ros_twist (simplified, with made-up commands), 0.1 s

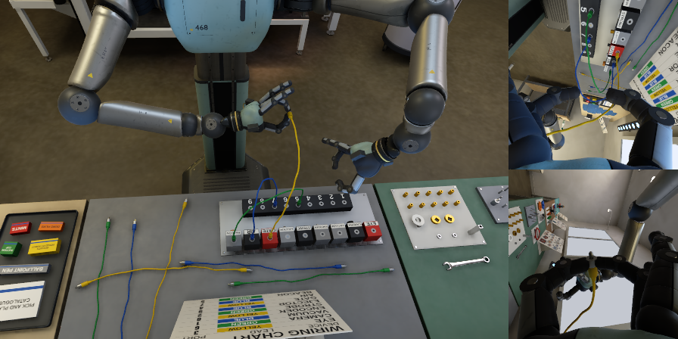R 340 192 394, -1 98 19, -24 -18 95, 6, tips 0 -14 128, 23 79 145, 0 9 131, -23 81 144. L 533 295 332, -14 -50 -86, 99 0 -17, 32, tips 0 25 129, 23 -102 129, 0 -24 130, -23 -102 129. Base. Camera 979 -16 1049, -55 10 -83, 10 99 5

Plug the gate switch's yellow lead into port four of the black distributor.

right_twist: {linear: {x: -0.044, y: 0.064, z: -0.102}, angular: {x: 0.18, y: -0.69, z: 0.00}}
right_gripper: {position: 0.000}
right_thumb: {thumb_x: 0.000, thumb_y: 0.000, thumb_z: 0.000}
right_index: {index_x: 0.000, index_y: 0.000, index_z: 0.000}
right_middle: {middle_x: 0.000, middle_y: 0.000, middle_z: 0.000}
right_ring: {ring_x: 0.000, ring_y: 0.000, ring_z: 0.000}
left_twist: {linear: {x: -0.195, y: 0.111, z: 0.013}, angular: {x: 0.03, y: 0.19, z: -0.14}}
left_gripper: {position: 0.032}
left_thumb: {thumb_x: 0.000, thumb_y: 0.000, thumb_z: 0.000}
left_index: {index_x: 0.000, index_y: 0.000, index_z: 0.000}
left_middle: {middle_x: 0.000, middle_y: 0.000, middle_z: 0.000}
left_ring: {ring_x: 0.000, ring_y: 0.000, ring_z: 0.000}
cmd_vel: {linear: {x: 0.000, y: 0.000}, angular: {z: 0.00}}
